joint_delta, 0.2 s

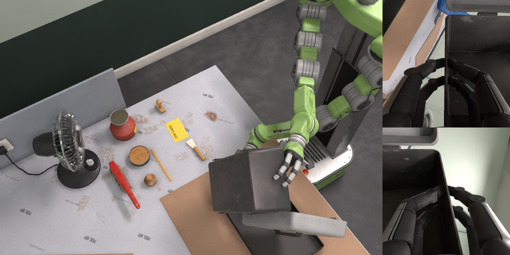R joints -48 75 10 26 -43 -24 24, 723 405 1339, 84 53 10, -32 34 88, 0, tips 19 -10 145, 18 3 146, -18 3 144, -18 -11 145. L joints -13 11 26 65 98 49 80, 764 208 997, 89 44 -8, -14 44 89, 0, tips 19 6 145, 18 -7 146, -18 -5 145, -18 8 145. Torso joints 683. Camera 1158 740 2504, -22 -48 -85, -86 50 -6

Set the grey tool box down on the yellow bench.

R535472492562510426625501t500529482i500455457m500463471r500540472 L513417535521577425371500t500470479i500545458m500539470r500459470
